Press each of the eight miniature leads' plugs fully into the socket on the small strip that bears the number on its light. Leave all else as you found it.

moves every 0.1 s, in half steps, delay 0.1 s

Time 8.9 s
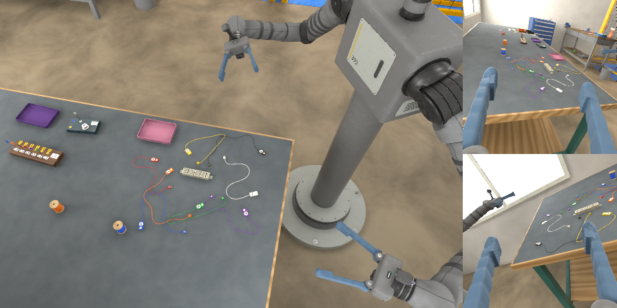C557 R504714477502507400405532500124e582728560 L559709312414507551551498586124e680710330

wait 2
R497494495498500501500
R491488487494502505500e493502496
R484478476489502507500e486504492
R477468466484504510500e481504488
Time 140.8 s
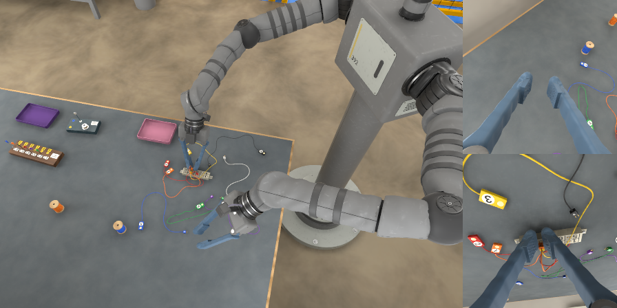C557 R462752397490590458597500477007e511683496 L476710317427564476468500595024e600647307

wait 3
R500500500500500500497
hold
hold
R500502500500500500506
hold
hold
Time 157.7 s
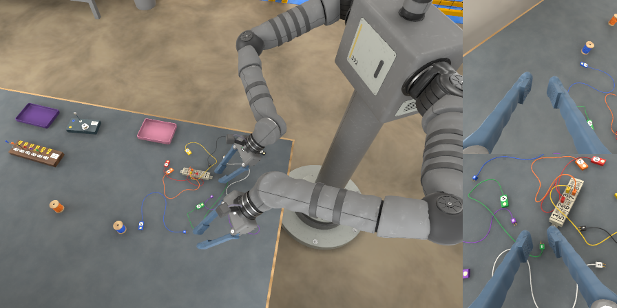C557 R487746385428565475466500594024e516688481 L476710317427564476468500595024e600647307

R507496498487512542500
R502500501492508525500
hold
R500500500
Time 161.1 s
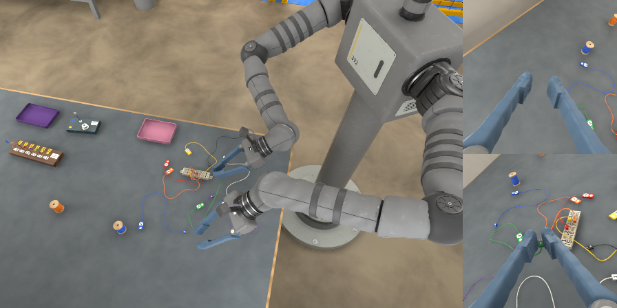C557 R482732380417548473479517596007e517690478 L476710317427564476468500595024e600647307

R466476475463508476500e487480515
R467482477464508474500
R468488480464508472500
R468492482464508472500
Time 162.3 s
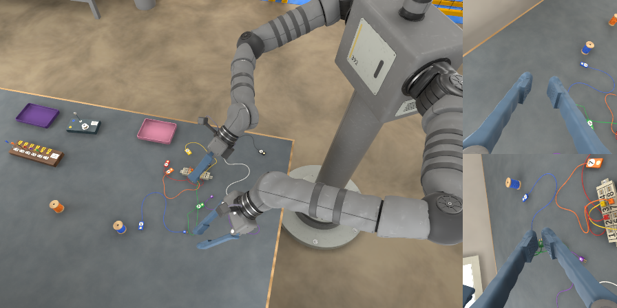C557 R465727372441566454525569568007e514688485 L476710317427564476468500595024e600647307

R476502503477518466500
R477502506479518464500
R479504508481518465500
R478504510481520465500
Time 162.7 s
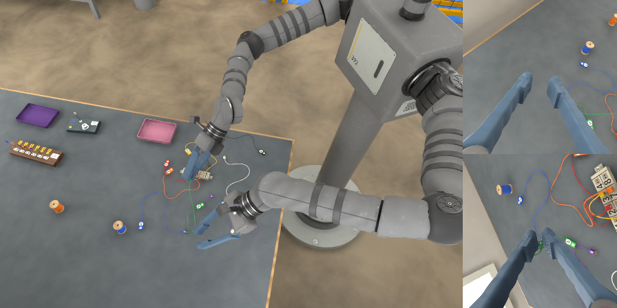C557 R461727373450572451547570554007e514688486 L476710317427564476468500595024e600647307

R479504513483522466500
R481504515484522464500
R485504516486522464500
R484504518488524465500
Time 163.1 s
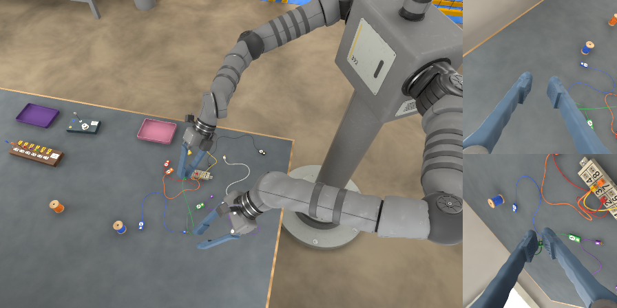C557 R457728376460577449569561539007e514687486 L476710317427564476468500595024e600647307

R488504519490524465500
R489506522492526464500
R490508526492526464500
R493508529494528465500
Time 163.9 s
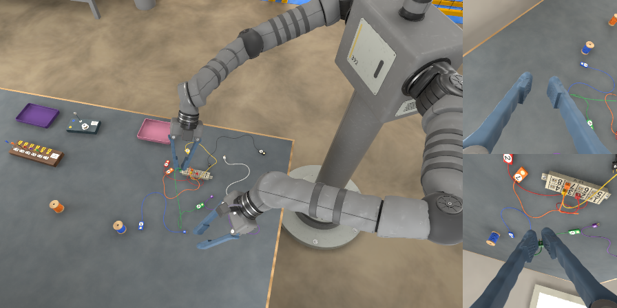C557 R455731386480586453596526505007e514685486 L476710317427564476468500595024e600647307

R504518541504532468500
R506524542503532470500
R510538543504532472500
R511550541506528475500e499510516
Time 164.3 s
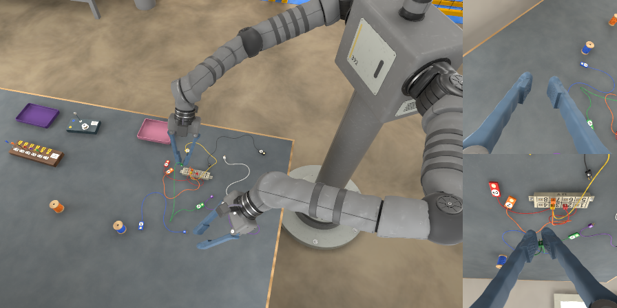C557 R456735393488590458599507486007e513686488 L476710317427564476468500595024e600647307

R510556528505518483500
R506552514
R503534505
hold
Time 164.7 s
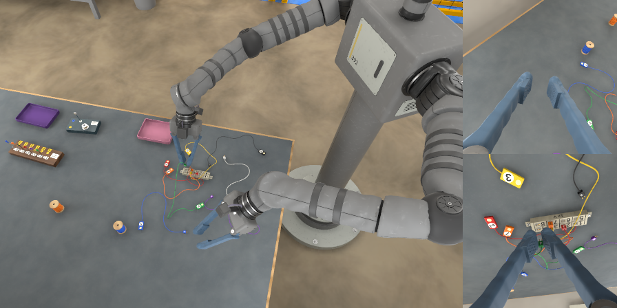C557 R457745397491592461597500478007e514688489 L476710317427564476468500595024e600647307

hold
hold
R499512504493500502500
R496522505489502503500
R498528508491502503500
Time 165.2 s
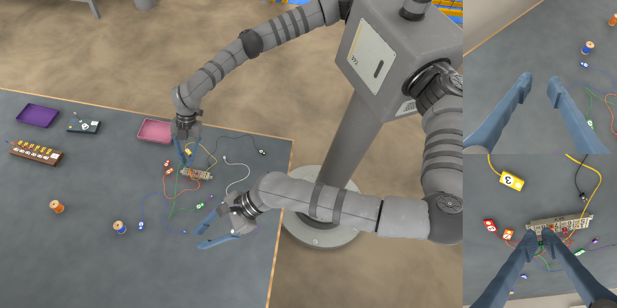C557 R457746397491591459598500478007e514690491 L476710317427564476468500595024e600647307

R499522502
R500516500
R498512499
R500508500
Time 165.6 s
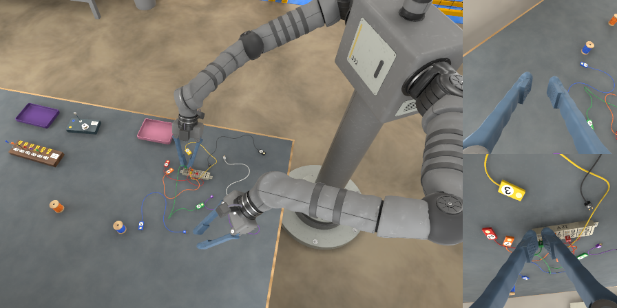C557 R456750398489589456597500477007e515693492 L476710317427564476468500595024e600647307

R502508499
R502508501
R500510500
hold
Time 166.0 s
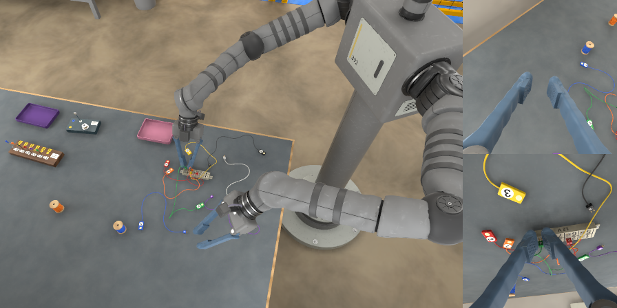C557 R456751398489589456597500477007e515693492 L476710317427564476468500595024e600647307

R500510500
hold
R502508501
hold
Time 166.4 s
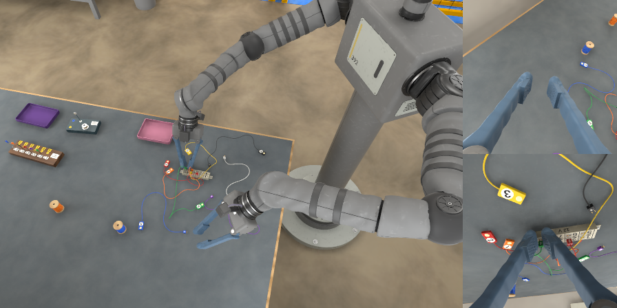C557 R456751398489589456597500477007e516693492 L476710317427564475468500595024e600647307

hold
R500500500500500500500
hold
hold
hold
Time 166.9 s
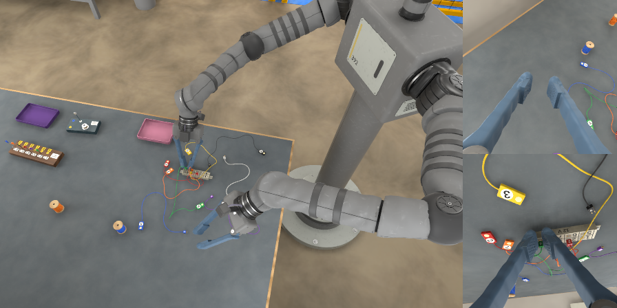C557 R456751398489589456597500477007e516694492 L476710317427564476468500595024e600647307

R500500500500500500497
hold
hold
R500500500500500500506
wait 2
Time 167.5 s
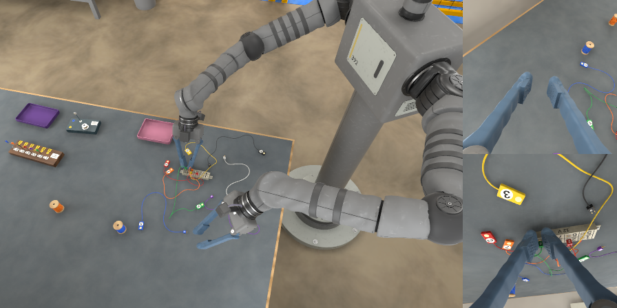C557 R456751398489589456597500477007e516694492 L476710317427564476468500595024e600647307

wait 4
R500506500
R502512501
hold
R502512501502500499500
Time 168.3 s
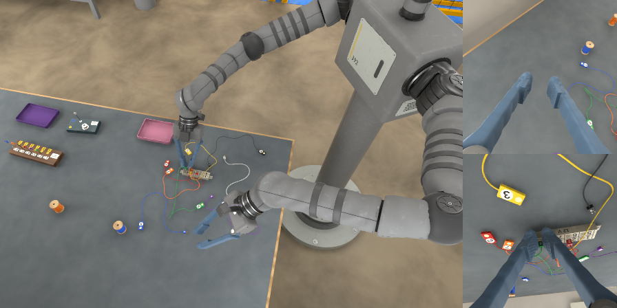C557 R457751398489589455597501477007e516694493 L476710317427564476468500595024e600647307

hold
hold
hold
R502514501
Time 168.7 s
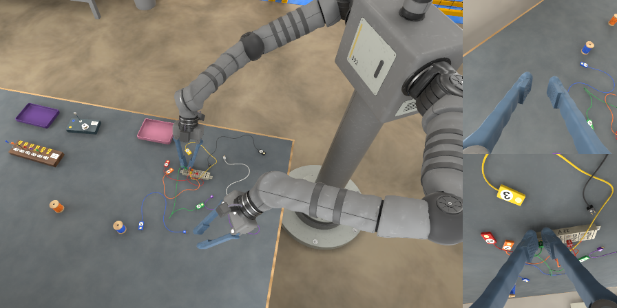C557 R457752398489589455597500477007e516694492 L476710317427564475468500595024e600647307

R502516501
hold
R504516501
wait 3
R502514501507498498500
R502514501511498497500
R502516501
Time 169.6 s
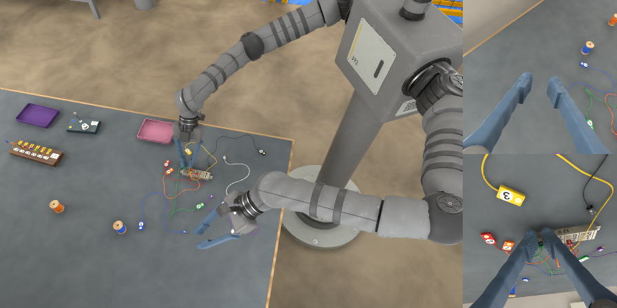C557 R457752398490589456597500477007e515693491 L476710317427564475468500595024e600647307

R502520501
R502522501
R502524501
hold
L498502499
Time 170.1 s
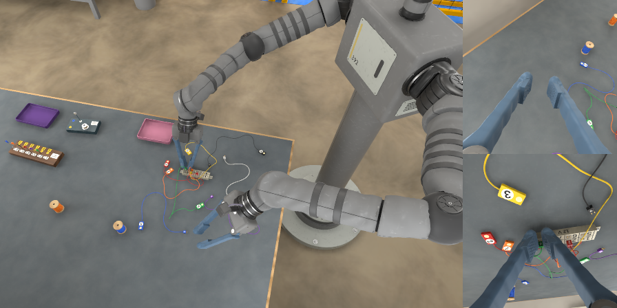C557 R457752398490590458597500478007e515693490 L476710317427564475468500595024e600647307

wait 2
R502518501 L490508512498512499506
R502514501 L479516529495526496500
L459532552491540495500
L445542571487548496500
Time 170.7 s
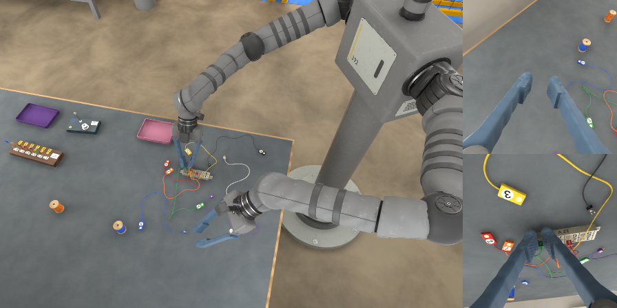C557 R457752398490590458597500478007e515692490 L474712320426565481478503597030e598648308

L438550581487550496500e438512531
R502512501 L436554585488548498500e432510538
L436554585488546498500
L438558586487544500500
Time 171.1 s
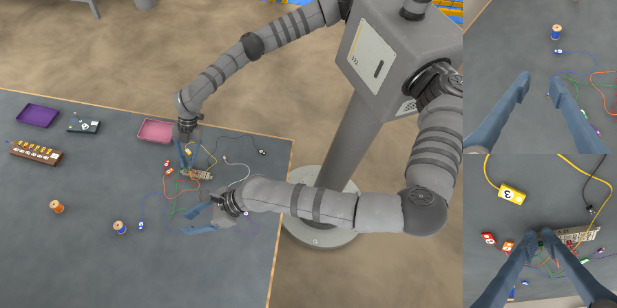C557 R457752398490590458597500478007e515692490 L463721335425566499508511599030e586650314

L439560584487544500500
L442564581489542501500
L444566575489542501500
L450570568489540503500
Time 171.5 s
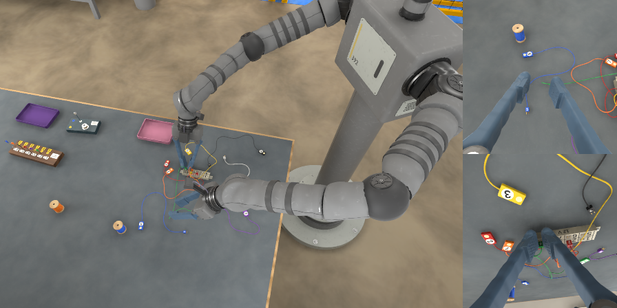C557 R457752398490590458597500478007e515692490 L452732351427567515535518592030e572657325

L463564552491532501500
L477554533495520503500
L490532514
L496516505
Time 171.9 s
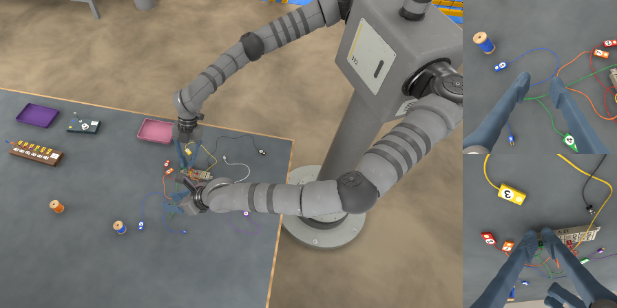C557 R457752398490590458597500478007e515692490 L445743359430567524551523583030e568669331

hold
hold
hold
L499502504500500500476
L500506506
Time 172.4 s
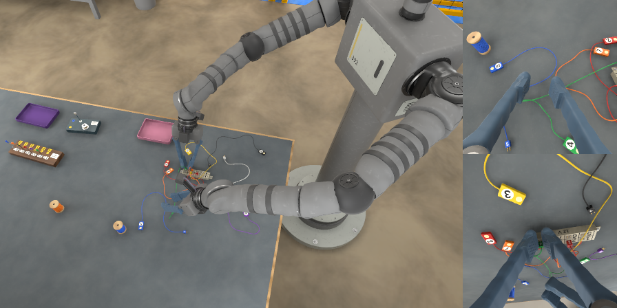C557 R457752398490590458597500478007e515692490 L445744360430567525551523583030e568669331

L500516506
L499526502
L500530500
L500526500
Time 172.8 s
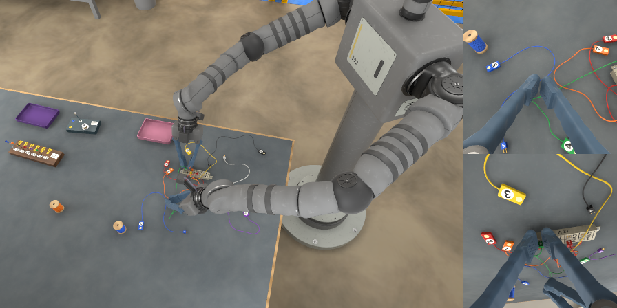C557 R457752398490590458597500478007e515692490 L445747361430567525551523583002e567672332

L500522500
L498518499
L500516500
L500514500
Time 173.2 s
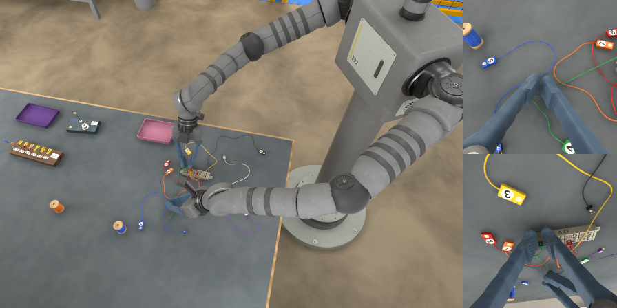C557 R457752398490590458597500478007e515692490 L445751361430567525551523583002e567675333

hold
hold
hold
L500504500
L499506502
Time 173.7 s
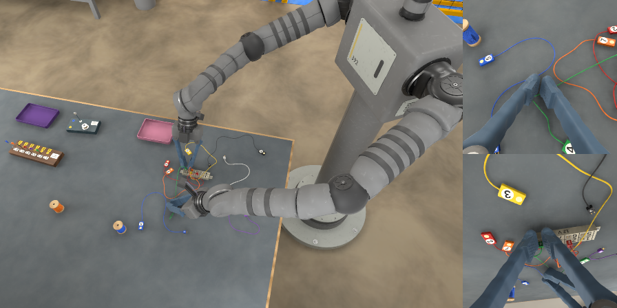C557 R457752398490590458597500478007e515692490 L445752361430567525551523583002e567675333

L500506506
L502506515
L504506526
L506506535501502498500
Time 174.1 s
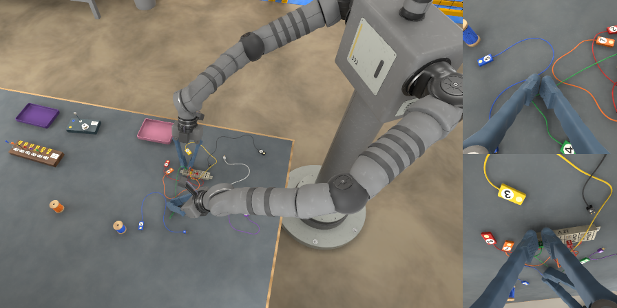C557 R457752398490590458597500478007e515692490 L446752362429566524551523583002e567674334

L507506540
L507506540
L506504535
L504504526
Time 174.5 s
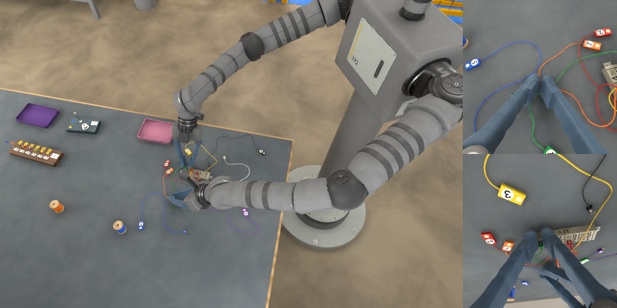C557 R457752398490590458597500477007e515692490 L447752369430567525551523583002e565671335

hold
L501506509
hold
hold
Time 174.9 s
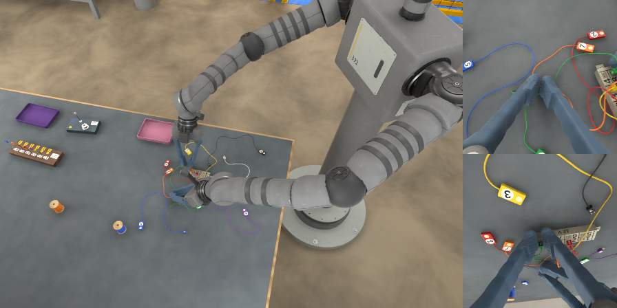C557 R457752398490590458597500477007e515692490 L447752370430567525551523583002e564670335

hold
R500500500500500500500
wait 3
R500500500500500500510
R500500500500500500504
hold
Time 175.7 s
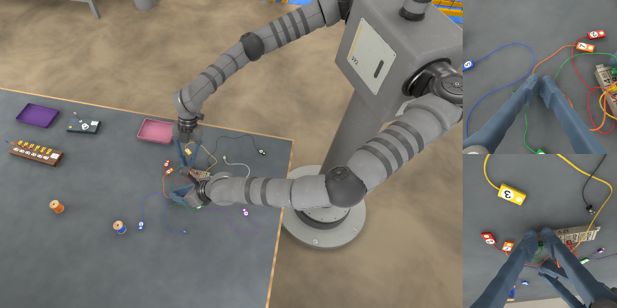C557 R457751398490590458597500477007e515692490 L447752370430567525551523583002e564670335

hold
hold
hold
hold
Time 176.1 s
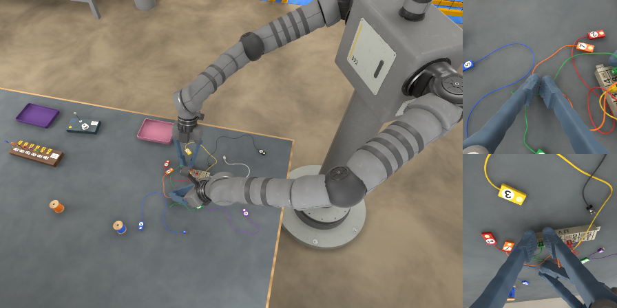C557 R456751398490590458597500477011e515692490 L447752370430567525551523583002e564670335

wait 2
R498498499502500499500
hold
R498496499
R500498500
hold
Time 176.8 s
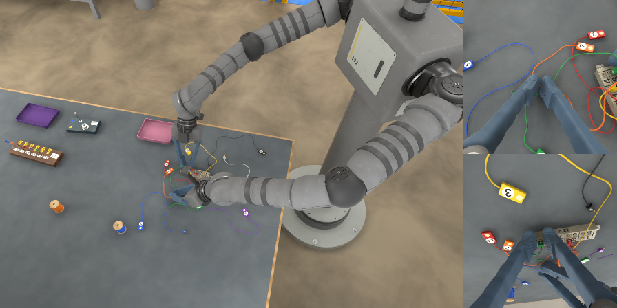C557 R456751398491591459597500477011e515692489 L447752370430567525551523583002e564670335

hold
hold
R500500500500500500496
hold
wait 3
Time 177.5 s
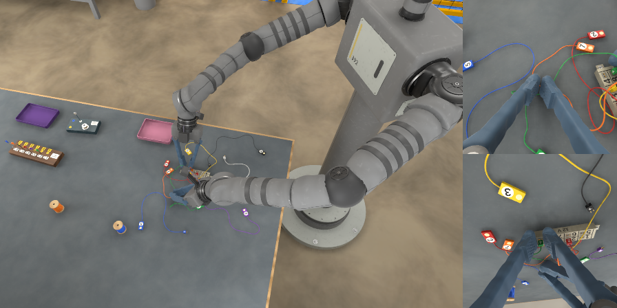C557 R457751398491591459597500477007e515692489 L447752370430567525551523583002e564670335

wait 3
R499504502
R499506502
R499510502
R499512502
R500514500
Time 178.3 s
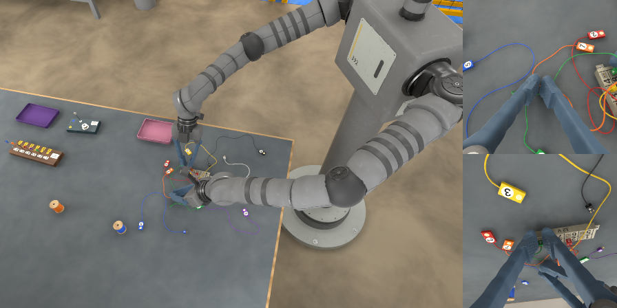C557 R457751398491591459597500477007e515692489 L447752370430567525551523583002e564670335

R502514501
R502512501
R502512501502500501500
hold
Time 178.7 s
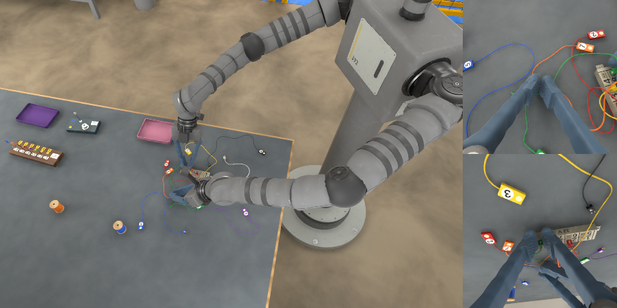C557 R456751398491591459597500477007e515692489 L447752370430567525551523583002e564670335

hold
R500500500500500500500
hold
hold
hold
R500500500
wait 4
R500500500500500500504
hold
hold
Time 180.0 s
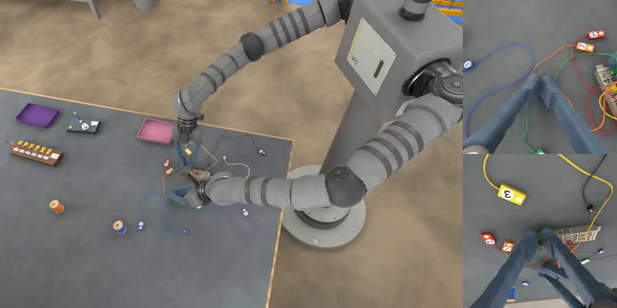C557 R456752398490591459597500477007e515692489 L447752370430567525551523583002e564670335

hold
hold
hold
R499496496
R498492493502500501500
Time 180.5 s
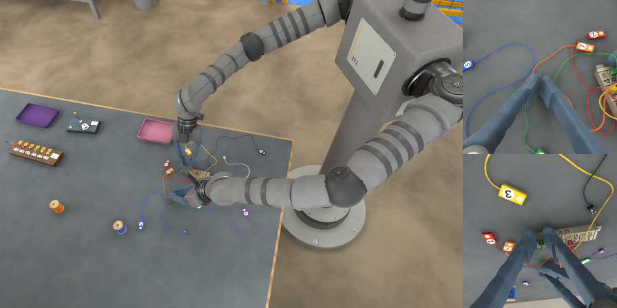C557 R456752398490591459597500477011e515692489 L447752370430567525551523583002e564670335

R496488484
R496488478
R494492477
R495496482
